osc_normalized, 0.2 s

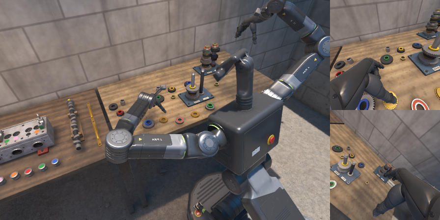R 369 -344 381, 0 0 -100, 100 0 0, 96, tips 15 -12 123, 21 106 124, 4 106 125, -13 107 122, -28 104 102. L 496 154 85, -8 -50 -86, -98 17 0, 64, tips 16 7 124, 15 -100 125, 6 -43 74, -10 -40 66, -21 -39 59. Base. Camera -253 606 842, 62 -40 -67, -58 -81 -5

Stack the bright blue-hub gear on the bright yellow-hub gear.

[-0.001, 0.004, 0.001, 0.000, 0.000, 0.000, -1.00, 0.000, 0.000, 0.000, 0.000, 0.000, 0.000, 0.000, 0.000, 0.000, 0.000, 0.000, 0.000, 0.000, 0.000, 0.000, -0.028, 0.276, -0.056, 0.000, 0.000, 0.000, -0.34, 0.000, 0.000, 0.000, 0.000, 0.000, 0.000, 0.000, 0.000, 0.000, 0.000, 0.000, 0.000, 0.000, 0.000, 0.000, 0.000, 0.000, 0.000]
